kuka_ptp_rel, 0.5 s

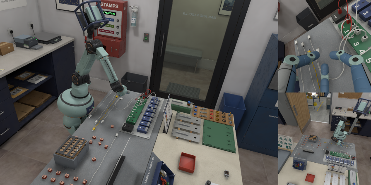R joints 21 15 118 51 72 9, 376 44 1048, 0 76 -65, 48 -57 -66, 26, tips 0 -21 146, 18 10 146, -18 11 147. Torso joints 274. Base. Camera 885 -1425 2023, -21 82 -53, 95 30 8

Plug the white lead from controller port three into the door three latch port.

PTP_REL {A1 7.63, A2 1.77, A3 14.09, A4 14.89, A5 -3.28, A6 7.69}
GRIP(26.0)
